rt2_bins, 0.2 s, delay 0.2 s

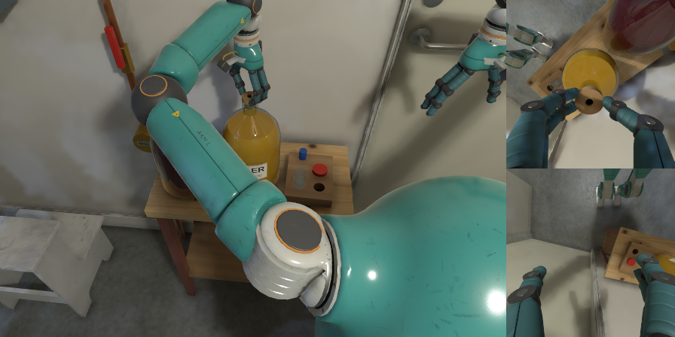R 373 -233 381, 0 0 -100, 0 100 0, 126, tips 0 -75 146, 12 74 147, -12 74 147. L 584 194 317, 0 -1 -100, 86 50 -1, 33, tips 0 25 145, 12 -24 146, -12 -26 147. Base. Camera -145 315 867, 65 -11 -75, -19 -98 -2

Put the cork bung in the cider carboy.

0 128 128 128 128 128 128 0 128 128 128 128 128 128 128 128 128 128 128 128 128 128 128 165 128 132 128 128 123 128 128 124 128 128 128 128
